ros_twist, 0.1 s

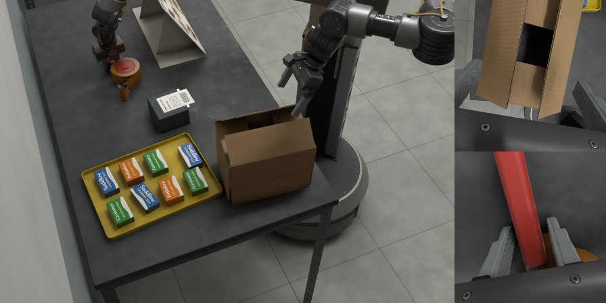R 233 -777 18, -13 -16 -98, -79 61 0, 40. L 481 -8 328, 25 -34 -91, -81 -58 0, 110. Base. Camera 1554 243 1397, -59 -25 -77, -36 93 -2

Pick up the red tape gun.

right_twist: {linear: {x: 0.000, y: 0.000, z: 0.000}, angular: {x: 0.00, y: 0.00, z: 0.00}}
right_gripper: {position: 0.000}
left_twist: {linear: {x: 0.000, y: 0.000, z: 0.000}, angular: {x: 0.00, y: 0.00, z: 0.00}}
left_gripper: {position: 0.110}
cmd_vel: {linear: {x: 0.000, y: 0.000}, angular: {z: 0.00}}
